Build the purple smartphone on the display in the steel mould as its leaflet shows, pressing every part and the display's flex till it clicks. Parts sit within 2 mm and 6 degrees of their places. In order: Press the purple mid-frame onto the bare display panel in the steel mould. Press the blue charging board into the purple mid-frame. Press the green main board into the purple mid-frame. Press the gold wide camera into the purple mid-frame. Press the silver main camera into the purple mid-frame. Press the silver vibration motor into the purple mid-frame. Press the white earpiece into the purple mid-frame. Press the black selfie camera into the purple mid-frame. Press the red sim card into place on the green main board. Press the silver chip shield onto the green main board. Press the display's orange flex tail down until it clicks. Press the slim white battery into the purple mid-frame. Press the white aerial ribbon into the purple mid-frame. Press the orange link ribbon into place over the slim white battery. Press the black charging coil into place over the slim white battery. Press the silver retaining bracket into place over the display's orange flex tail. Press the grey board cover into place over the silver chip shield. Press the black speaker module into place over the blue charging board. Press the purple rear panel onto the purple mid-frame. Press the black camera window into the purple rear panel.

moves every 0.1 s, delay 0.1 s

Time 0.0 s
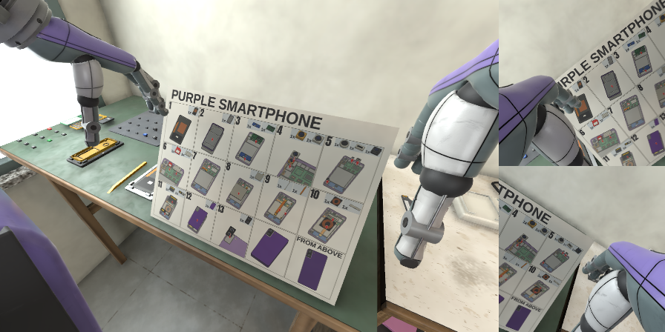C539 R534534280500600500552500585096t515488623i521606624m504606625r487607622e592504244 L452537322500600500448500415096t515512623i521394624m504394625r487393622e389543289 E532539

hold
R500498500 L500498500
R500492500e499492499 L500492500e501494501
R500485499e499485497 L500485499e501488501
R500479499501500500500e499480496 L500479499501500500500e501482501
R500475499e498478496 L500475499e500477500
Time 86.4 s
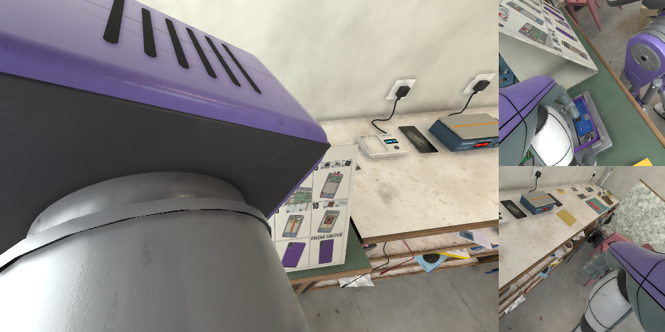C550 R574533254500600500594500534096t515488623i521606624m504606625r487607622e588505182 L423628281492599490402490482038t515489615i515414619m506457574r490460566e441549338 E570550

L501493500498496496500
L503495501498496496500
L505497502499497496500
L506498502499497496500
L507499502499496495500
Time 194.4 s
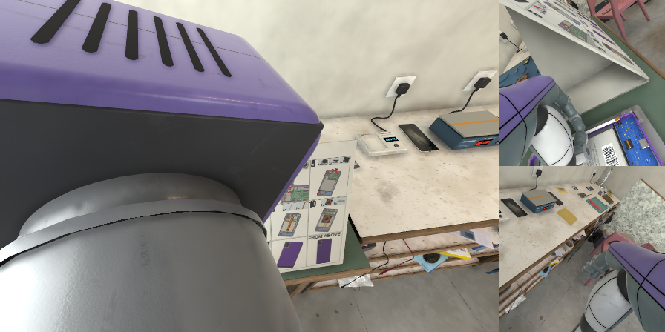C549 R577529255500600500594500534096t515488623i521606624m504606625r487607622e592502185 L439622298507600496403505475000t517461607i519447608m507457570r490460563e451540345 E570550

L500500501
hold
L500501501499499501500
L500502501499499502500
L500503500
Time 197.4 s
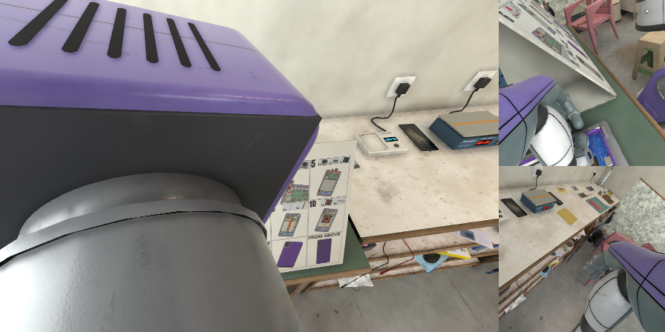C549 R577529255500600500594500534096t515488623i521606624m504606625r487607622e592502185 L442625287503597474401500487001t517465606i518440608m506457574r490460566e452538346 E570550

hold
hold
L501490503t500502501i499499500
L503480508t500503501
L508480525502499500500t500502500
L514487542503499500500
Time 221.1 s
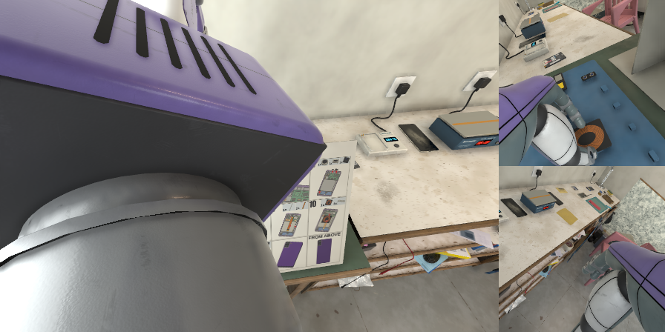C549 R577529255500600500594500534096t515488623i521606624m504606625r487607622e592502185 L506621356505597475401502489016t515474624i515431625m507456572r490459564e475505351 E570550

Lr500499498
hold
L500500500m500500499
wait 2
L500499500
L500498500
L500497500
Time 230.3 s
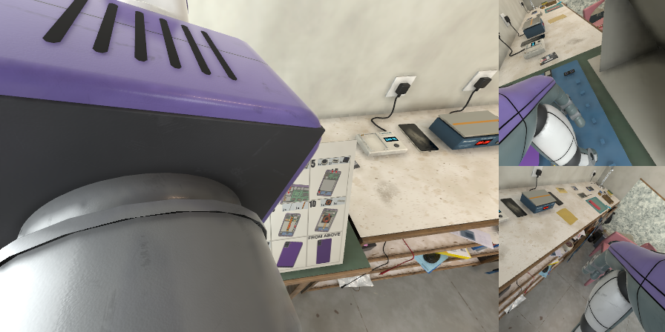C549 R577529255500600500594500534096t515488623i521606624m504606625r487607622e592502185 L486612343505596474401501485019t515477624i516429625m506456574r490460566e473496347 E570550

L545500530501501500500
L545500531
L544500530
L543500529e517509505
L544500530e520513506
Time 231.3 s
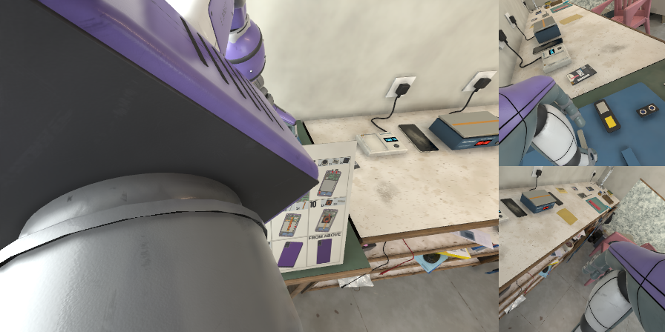C550 R573533254500600500594500534096t515488623i521606624m504606625r487607622e588506185 L530618375504596473401501487020t515477624i516429625m506456574r490460566e488511352 E570550

L502508502
hold
hold
hold
L500503500
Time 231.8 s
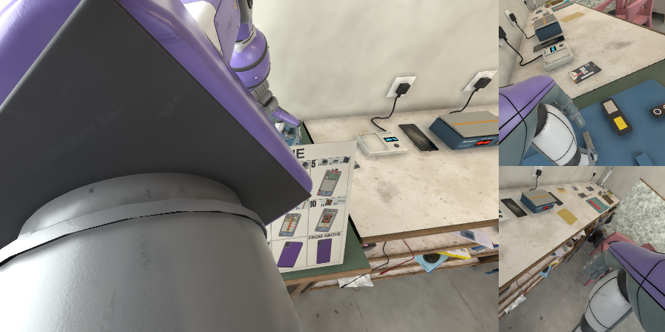C549 R577529255500600500594500534096t515488623i521606624m504606625r487607622e593502185 L536618377505596474401501487020t515477624i516429625m506456574r490460566e493512353 E570550

L500505500
L500506500
L500505500
L500504499
L500503500
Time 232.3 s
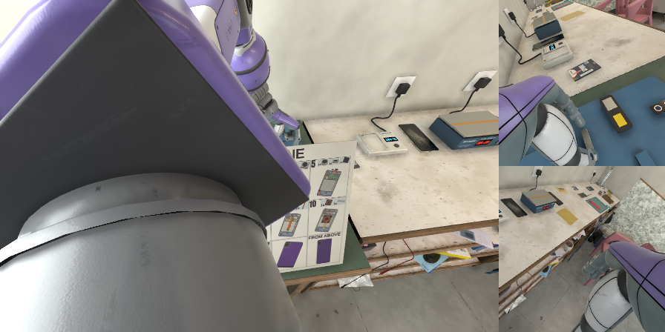C549 R577529255500600500594500534096t515488623i521606624m504606625r487607622e592502185 L536620377505596474401501487020t515477624i516429625m506456574r490460566e493514353 E570550

hold
L500500500
Lt500498500i499501500
Lt500497500i500501500
Lt500496499i500502500m500500498r500500498
Lt500499500i500499500m500500501r500500501
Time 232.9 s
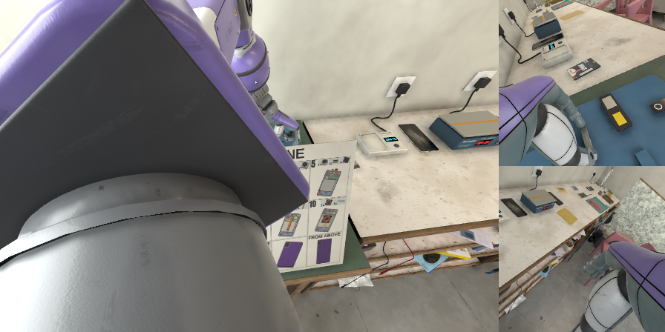C549 R577529255500600500594500534096t515488623i521606624m504606625r487607622e592502185 L536621377505596474401501487018t515476624i515429625m506456574r490460566e493515353 E570550

Lt500497500i500503500m500500499r500500499
Lt500500501i500501500m500500501r500500501
Lt500499500i500503500
Lt500499500i500501500
Lt500496499i500503500m500500499r500500499
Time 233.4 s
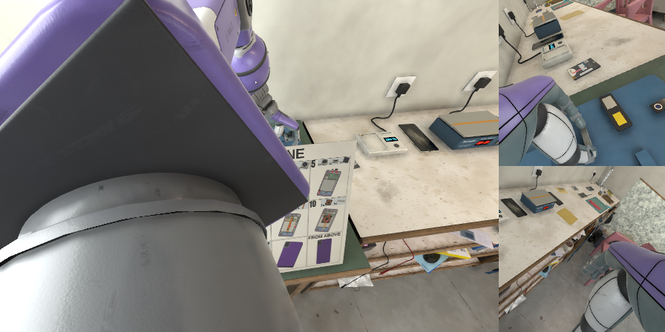C549 R577529255500600500594500534096t515488623i521606624m504606625r487607622e592502185 L536621377505596474401501487014t515473625i515431625m506457574r490460566e493515353 E570550

Lm500500497r500500497
Lt500499500i500501500m500500501r500500501
Lt500501500r500500501
Lt500498499i500503499m500500501r500500501
Lm500500497r500500498
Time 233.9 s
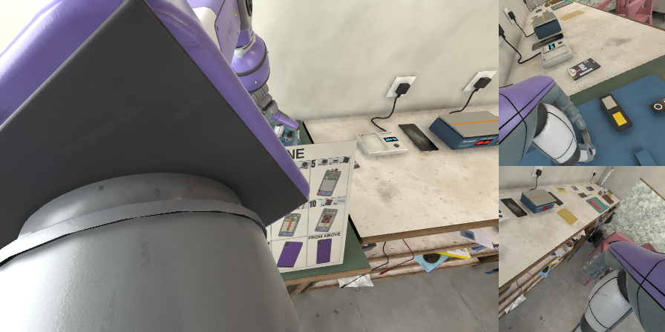C549 R577529255500600500594500534096t515488623i521606624m504606625r487607622e592502185 L536621377505596474401501487011t515471624i516433625m506457574r490460566e493515353 E570550

Lt500497500r500500497
Lm500500497r500500497
Lm500500498r500499498
Lr500499498
Lm500500499
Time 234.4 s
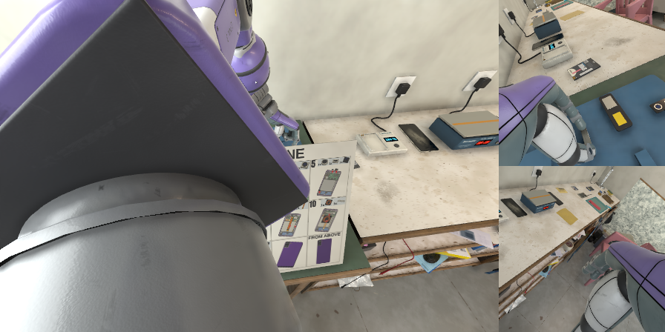C549 R577529255500600500594500534096t515488623i521606624m504606625r487607622e592502185 L536621377505596474401501487011t515471624i515433625m507457570r490460562e493515353 E570550

hold
hold
L500499500
L500498500
L500495500
L500492500
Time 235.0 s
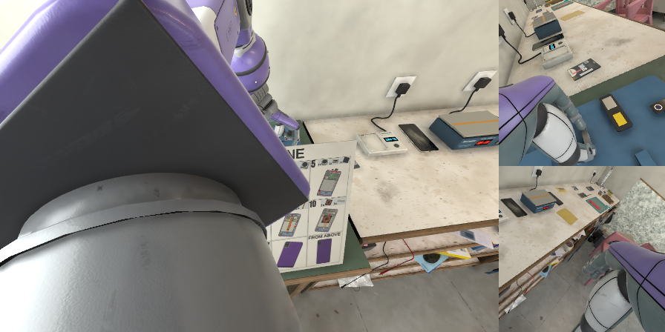C549 R577529255500600500594500534096t515488623i521606624m504606625r487607622e592502185 L536620377505596474401502487011t515471624i515433625m507457569r490459561e493514353 E570550

L500489499
L500488499
L500492500
hold
hold
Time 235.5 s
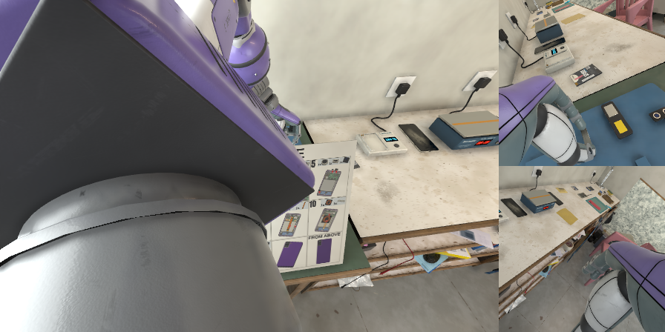C549 R577529255500600500594500534096t515488623i521606624m504606625r487607622e592502185 L536615377505596474401502487011t515471624i515433625m507457569r490459561e492510352 E570550

L496496498
L490491494
L481492487
L473496482
L468498479e483486496
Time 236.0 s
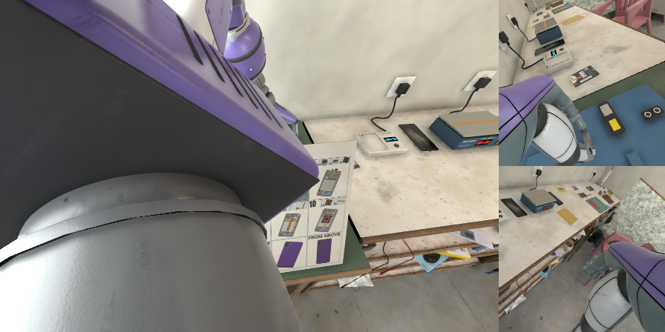C549 R577529255500600500594500534096t515488623i521606624m504606625r487607622e592502185 L532613374505597474401502487011t515471624i515433625m507457569r490459561e489506351 E570550

L468499479500500501500
L469500480
L470500480
L468501479
L468500480
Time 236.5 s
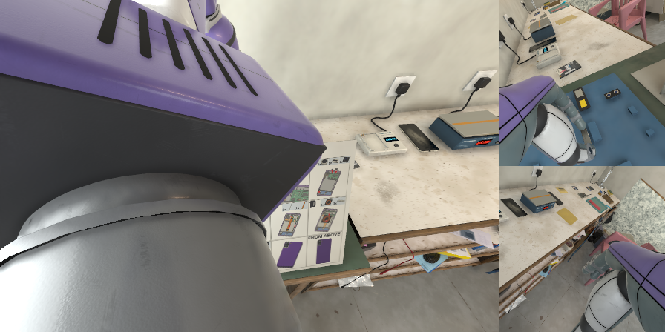C549 R577529255500600500594500534096t515488623i521606624m504606625r487607622e592502185 L514612363504597475401501487011t515471624i515433625m507457569r490459561e479499349 E570550

L468500480
L469500480
L469500479e495497498
L469500479e496498499
L468501480e494499499
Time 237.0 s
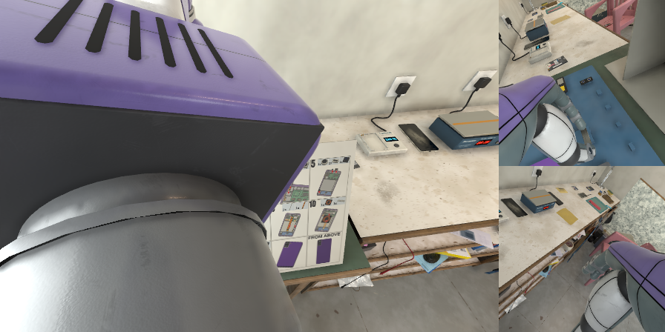C549 R577529255500600500594500534096t515488623i521606624m504606625r487607622e592502185 L497612351505597475401501487011t515471624i515433625m507457569r490459561e474496347 E570550

L468501480e494502500
L468501479e495503500
L469500480e493504500
L469500479e495506501
L469500479
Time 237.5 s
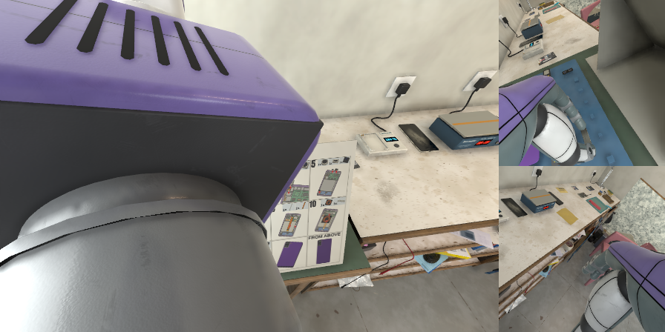C549 R577529255500600500594500534096t515488623i521606624m504606625r487607622e593503185 L479612340504597475401501487011t515471624i515433625m507457569r490459561e470497347 E570550

L468501479
L469500480
L469500480
L469500480
L469501480
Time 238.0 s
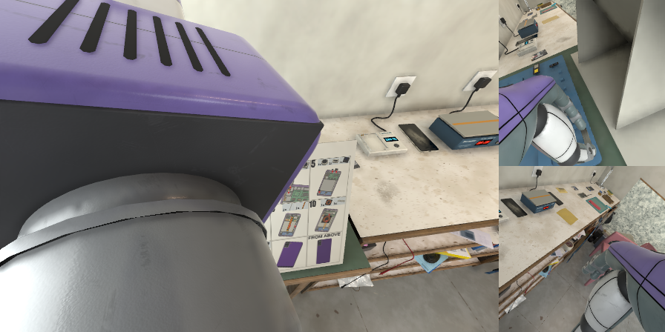C549 R577529255500600500594500534096t515488623i521606624m504606625r487607622e592502185 L462612329505597475401501487011t515471624i515433625m507457569r490459561e466502348 E570550

L469501480
L469500480
L468500479
L469501480
L470503480500501500500
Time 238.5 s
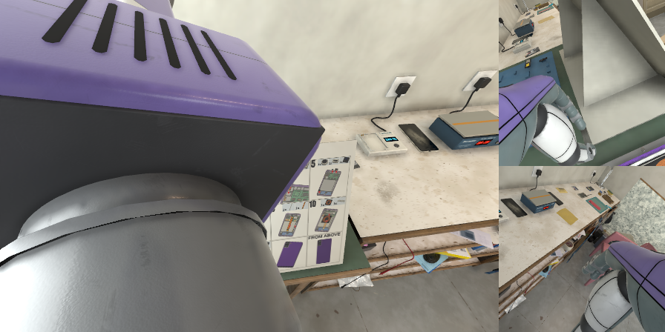C549 R577529255500600500594500534096t515488623i521606624m504606625r487607622e592502185 L444612317505597475401501487011t515471624i515433625m507457569r490459561e461513349 E570550

L471508481
L475512484
L485513490
L494512496
L500507499
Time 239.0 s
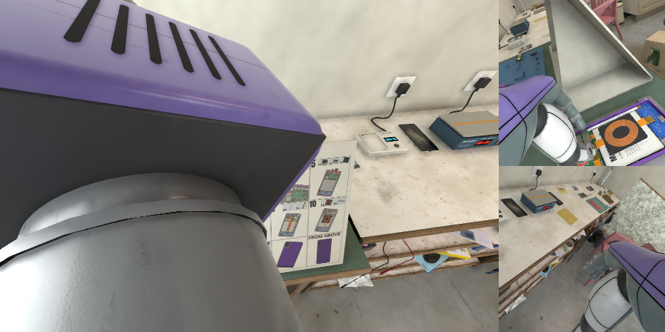C549 R577529255500600500594500534096t515488623i521606624m504606625r487607622e593502185 L431616309505597474401502488011t515471624i515433625m507457569r490459561e454528348 E570550

hold
hold
hold
L500502501
L499503500
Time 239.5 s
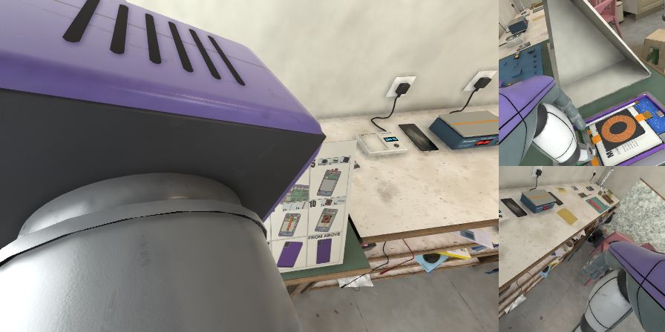C549 R577529255500600500594500534096t515488623i521606624m504606625r487607622e592502185 L431618309504597474401501488011t515471624i515433625m507457569r490459561e454529348 E570550

L499503500
L500503500
L501503500
L500502500500499500500
Lt500500499i500501500m500500501r500500501
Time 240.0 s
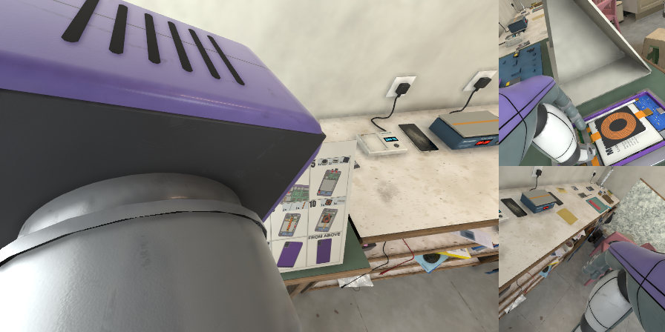C549 R577529255500600500594500534096t515488623i521606624m504606625r487607622e592502185 L431620309504597475401501488011t515471624i515433625m507457569r490459561e454530347 E570550

Lt500503500i500498501m500500502r500501503
Lt500506500i500497500m500500505r500501505
Lm500501503
Lt499507501m500500502
L500501499t499506500m499500501
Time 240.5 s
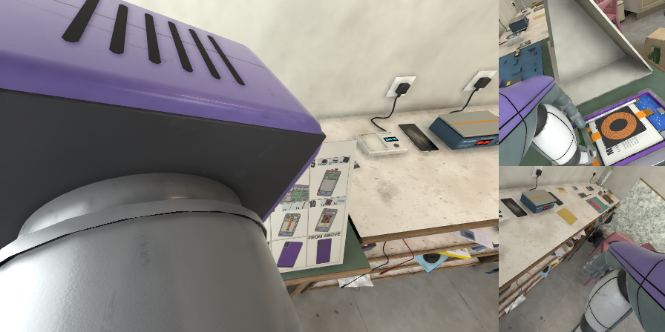C549 R577529255500600500594500534096t515488623i521606624m504606625r487607622e592502185 L431620309504597475401501487015t515474624i515430625m507457573r490460566e453530347 E570550

Lt500506501
Lt500506501
L500500500t500505501
L500499500t500505501
L499498500
L499498500
L500498500t500498500
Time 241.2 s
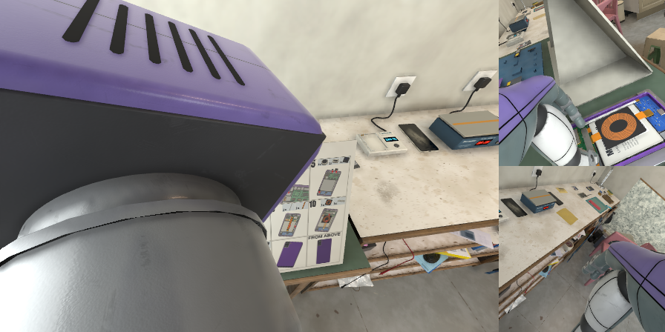C549 R577529255500600500594500534096t515488623i521606624m504606625r487607622e592502185 L431619309504597475401501487022t515480625i516430625m506457574r490460566e454530347 E570550

Lt500497499
Lt500497499
hold
L500499500t500503500i499495500
L503491502500501500500t500505500i499494500
L509483506
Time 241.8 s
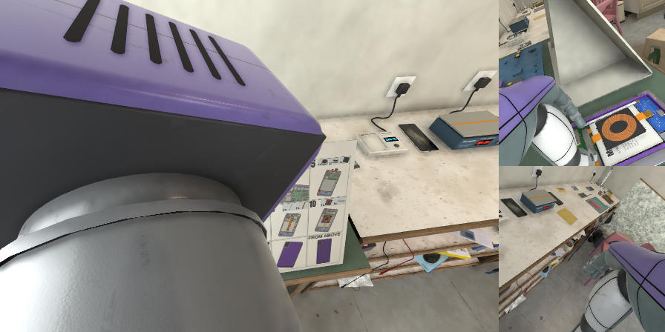C549 R577529255500600500594500534096t515488623i521606624m504606625r487607622e592502185 L431619309505597475401501487020t515478624i515429625m506457574r490460566e454530347 E570550

L522484517501501500500
L534489528501502500500
L540495532
L541498533500502500500
L541499533
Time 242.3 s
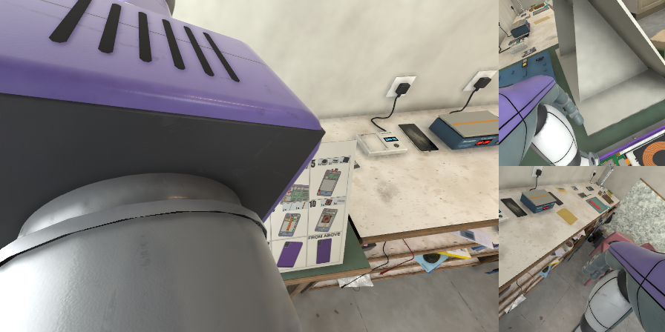C549 R577529255500600500594500534096t515488623i521606624m504606625r487607622e592502185 L444612319503597476401501490027t515482624i515424625m506457574r490460566e461512349 E570550

L541499533501502500500
L542500533501502500500
L541500533
L541500533501501499500
L540501533501502499500
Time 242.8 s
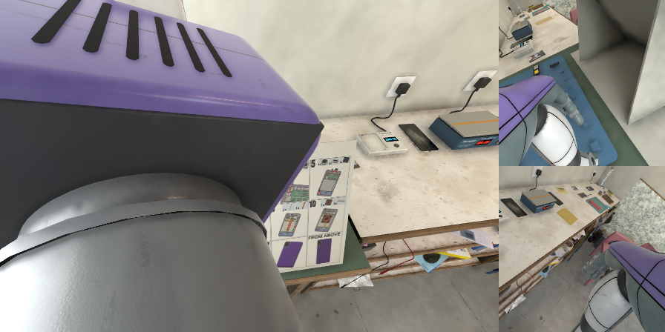C549 R577529255500600500594500534096t515488623i521606624m504606625r487607622e592502185 L467612338502597476400500493027t515482624i515424625m506457574r490460566e469500348 E570550

L539504532501502500500
L534508527501502500500
L523512518
L509513507501501500500
L502508502
